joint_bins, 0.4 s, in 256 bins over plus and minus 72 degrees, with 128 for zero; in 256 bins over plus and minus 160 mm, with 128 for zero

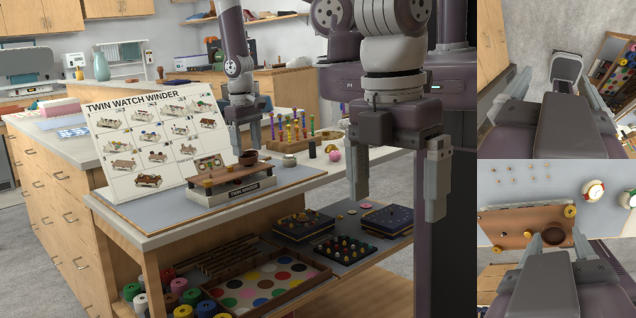R joints 71 50 1 133 2 -5 13, 151 -455 115, 0 0 -100, -100 -8 0, 61. L joints -2 21 32 103 0 24 2, 406 175 195, 0 0 -100, 0 -100 0, 94. Torso joints 794. Base. Camera 842 469 401, -56 -79 -26, -79 60 -10

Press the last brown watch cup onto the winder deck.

149 133 123 114 118 142 117 173 128 128 128 128 128 128 128 255 128 128 128 128
